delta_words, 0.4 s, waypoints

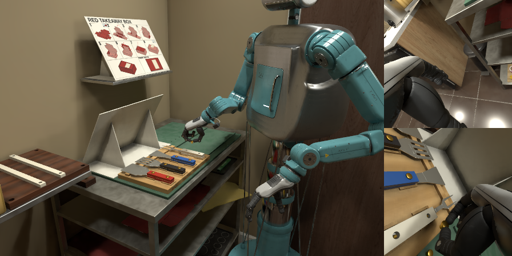R 1 488 1216, -6 98 19, -99 -9 14, 1, tips 18 34 106, 18 57 108, 7 44 68. L 237 548 759, 0 100 0, 96 0 26, 96, tips 15 12 123, 21 -106 124, 4 -106 125. Base. Camera 1432, 0 32 95, 100 0 0

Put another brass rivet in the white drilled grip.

R left 18 down 11 near 7 tipaway 4 ccw 15 tipright 1 close 1t500502499i500498499m500500500 L right 0 B500500500
